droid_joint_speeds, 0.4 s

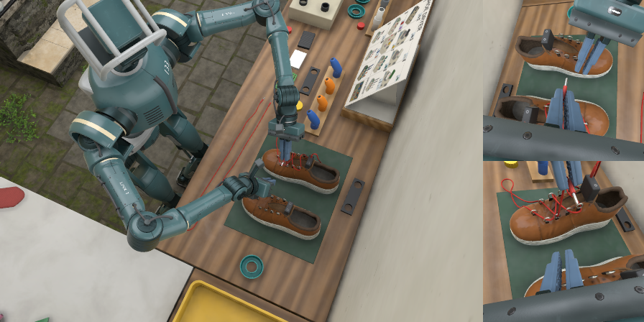R joints 93 36 -114 101 -99 24 -19, 517 -28 112, 34 60 -72, 93 -12 33, 8. L joints 103 37 -112 97 -74 38 -44, 534 51 180, 26 -55 -79, -94 3 -33, 5. Torso joints 400. Base. Camera 676 -530 1392, -20 38 -90, 90 43 -2

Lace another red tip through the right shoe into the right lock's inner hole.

[0.00, 0.00, 0.00, 0.00, 0.00, 0.00, 0.00, 0.92, 0.21, 0.35, 0.29, 0.07, 0.23, 0.26, -0.17, 1.00, 0.000, 0.000, 0.000, 0.000]
